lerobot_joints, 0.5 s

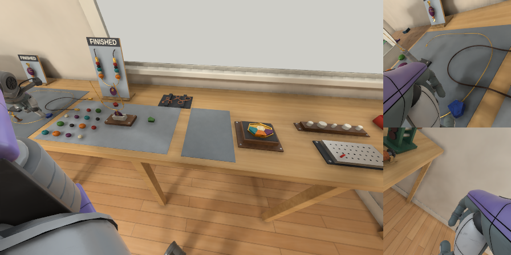R joints 153 78 -114 97 -118 88 -107, 505 -506 166, 0 0 -100, 56 -83 0, 16, tips 17 25 107, 17 69 108, 6 43 74, -10 40 66. L joints 110 115 -104 53 83 -44 42, 71 857 21, 0 0 -100, 6 -100 0, 21, tips 17 -21 106, 17 -72 108, 6 -43 75, -10 -40 66. Torso joints 393. Base. Head 40 46. Camera 160 52 392, 54 45 -71, 64 -77 0
{"right_j1.pos": 153.2, "right_j2.pos": 77.8, "right_j3.pos": -114.0, "right_j4.pos": 97.5, "right_j5.pos": -117.7, "right_j6.pos": 87.8, "right_j7.pos": -107.0, "right_grip.pos": 17, "right_thumb_x.pos": 16.9, "right_thumb_y.pos": 25.0, "right_thumb_z.pos": 106.8, "right_index_x.pos": 16.9, "right_index_y.pos": 69.2, "right_index_z.pos": 108.2, "right_middle_x.pos": 6.2, "right_middle_y.pos": 43.2, "right_middle_z.pos": 74.2, "right_ring_x.pos": -9.8, "right_ring_y.pos": 40.3, "right_ring_z.pos": 65.5, "left_j1.pos": 109.6, "left_j2.pos": 115.1, "left_j3.pos": -103.7, "left_j4.pos": 53.4, "left_j5.pos": 82.6, "left_j6.pos": -44.1, "left_j7.pos": 42.0, "left_grip.pos": 22, "left_thumb_x.pos": 16.7, "left_thumb_y.pos": -21.5, "left_thumb_z.pos": 106.2, "left_index_x.pos": 16.7, "left_index_y.pos": -72.1, "left_index_z.pos": 107.6, "left_middle_x.pos": 6.0, "left_middle_y.pos": -43.3, "left_middle_z.pos": 74.5, "left_ring_x.pos": -9.9, "left_ring_y.pos": -40.0, "left_ring_z.pos": 66.0, "t1.pos": 393.3, "forward.pos": 0.0, "left.pos": 0.0, "turn_left.pos": 0.0, "pan.pos": 39.9, "tilt.pos": 45.5}

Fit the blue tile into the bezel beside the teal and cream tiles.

{"right_j1.pos": 153.2, "right_j2.pos": 77.8, "right_j3.pos": -114.0, "right_j4.pos": 97.5, "right_j5.pos": -117.7, "right_j6.pos": 87.8, "right_j7.pos": -107.0, "right_grip.pos": 17, "right_thumb_x.pos": 16.4, "right_thumb_y.pos": 25.0, "right_thumb_z.pos": 106.8, "right_index_x.pos": 16.6, "right_index_y.pos": 69.2, "right_index_z.pos": 108.1, "right_middle_x.pos": 6.2, "right_middle_y.pos": 43.3, "right_middle_z.pos": 74.3, "right_ring_x.pos": -9.8, "right_ring_y.pos": 40.3, "right_ring_z.pos": 65.6, "left_j1.pos": 111.1, "left_j2.pos": 113.0, "left_j3.pos": -108.4, "left_j4.pos": 52.1, "left_j5.pos": 83.0, "left_j6.pos": -41.8, "left_j7.pos": 44.4, "left_grip.pos": 20, "left_thumb_x.pos": 16.7, "left_thumb_y.pos": -22.7, "left_thumb_z.pos": 106.7, "left_index_x.pos": 17.0, "left_index_y.pos": -70.7, "left_index_z.pos": 108.1, "left_middle_x.pos": 6.0, "left_middle_y.pos": -43.3, "left_middle_z.pos": 74.2, "left_ring_x.pos": -9.9, "left_ring_y.pos": -40.0, "left_ring_z.pos": 66.1, "t1.pos": 393.3, "forward.pos": 0.0, "left.pos": -0.1, "turn_left.pos": 0.0, "pan.pos": 39.9, "tilt.pos": 45.5}
